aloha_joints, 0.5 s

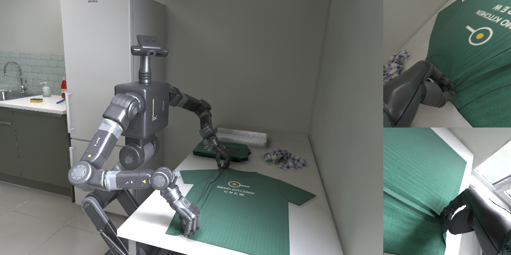R joints -12 44 9 113 39 -63 11, 383 -404 818, 0 0 -100, 100 -1 0, 0, tips 16 36 125, 22 52 126, 7 51 125, -13 47 121, -28 49 110. L joints 51 58 -87 126 17 -68 82, 378 205 819, 1 0 -100, -100 1 -1, 1, tips 16 -36 125, 22 -52 126, 6 -52 126, -12 -48 122, -28 -49 109. Torso joints 330. Base. Camera 645 -1245 1450, -29 92 -26, 95 31 4
[0.894, 1.021, -1.521, 2.191, 0.290, -1.185, 1.429, 0.01, 0.016, -0.036, 0.125, 0.022, -0.052, 0.126, 0.006, -0.052, 0.126, -0.012, -0.048, 0.122, -0.028, -0.049, 0.109, -0.210, 0.769, 0.158, 1.965, 0.676, -1.102, 0.193, 0.00, 0.016, 0.036, 0.125, 0.022, 0.052, 0.126, 0.007, 0.051, 0.125, -0.013, 0.047, 0.121, -0.028, 0.049, 0.110, 0.330, 0.000, 0.000, 0.000]

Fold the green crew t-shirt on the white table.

[0.988, 1.028, -1.459, 2.207, 0.443, -1.230, 1.347, 0.00, 0.021, -0.077, 0.102, 0.018, -0.028, 0.114, 0.005, -0.040, 0.119, -0.012, -0.048, 0.122, -0.027, -0.049, 0.109, -0.099, 0.823, 0.147, 1.981, 0.726, -1.206, 0.223, 0.00, 0.021, 0.078, 0.101, 0.018, 0.027, 0.113, 0.005, 0.040, 0.119, -0.012, 0.046, 0.121, -0.028, 0.049, 0.110, 0.330, 0.000, 0.000, 0.000]
